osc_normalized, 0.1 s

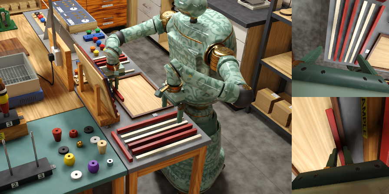R 510 -81 30, -1 1 -100, 100 1 -1, 20. L 439 371 157, -2 -1 -100, 1 -100 1, 110. Base. Camera 1143 1408 1101, -40 -72 -57, -88 47 3

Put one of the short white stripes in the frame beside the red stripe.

[0.002, 0.001, 0.027, 0.000, 0.000, 0.000, 0.64, 0.000, 0.000, 0.000, 0.000, 0.000, 0.000, -1.00, 0.000, 0.000, 0.000]
